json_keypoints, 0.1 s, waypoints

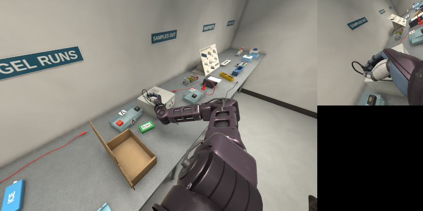R 521 -471 197, 99 10 -11, 10 -99 3, 8, tips 13 27 105, 19 48 105, 6 48 105, -8 36 47, -18 35 42. Base. Head -50 40. Camera 105 -70 613, 49 -58 -65, -77 -64 0
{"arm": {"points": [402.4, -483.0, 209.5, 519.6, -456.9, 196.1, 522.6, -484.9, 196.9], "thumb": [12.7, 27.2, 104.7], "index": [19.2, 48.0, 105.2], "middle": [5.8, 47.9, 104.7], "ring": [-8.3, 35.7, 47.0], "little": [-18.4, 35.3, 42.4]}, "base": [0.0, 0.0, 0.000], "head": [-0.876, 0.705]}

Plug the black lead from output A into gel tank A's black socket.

{"arm": {"points": [450.3, -492.5, 187.9, 569.6, -476.5, 185.3, 570.6, -496.4, 184.7], "thumb": [13.7, 41.2, 100.7], "index": [18.2, 40.6, 102.3], "middle": [5.3, 43.0, 102.5], "ring": [-8.5, 35.0, 47.9], "little": [-17.7, 34.4, 43.1]}, "base": [-0.1, 0.6, 0.000], "head": [-0.883, 0.706]}
